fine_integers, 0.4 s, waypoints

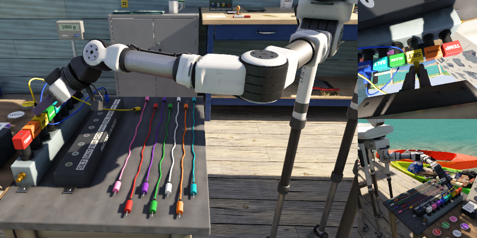R 991 -77 147, 74 -27 -62, 34 94 0, 12. Base. Camera 862 700 479, -26 -85 -46, -95 30 -1
99128,-7717,14733,3824,22079,-1887,1218,0,0,0

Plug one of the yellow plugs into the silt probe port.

99243,-7659,14926,3876,21997,-1814,2818,7,0,0
